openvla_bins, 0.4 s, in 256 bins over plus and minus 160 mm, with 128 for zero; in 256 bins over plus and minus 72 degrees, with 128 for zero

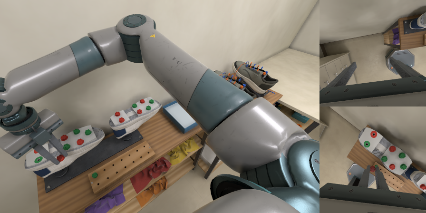R -339 169 478, 1 73 69, 45 -62 65, 20. L -649 301 199, 0 72 69, 83 -38 40, 128. Base. Head -33 44. Camera 653, 0 -72 -69

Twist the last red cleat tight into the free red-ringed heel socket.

57 111 148 128 119 121 0 128 128 128 128 128 128 255 128 128 128 128 128
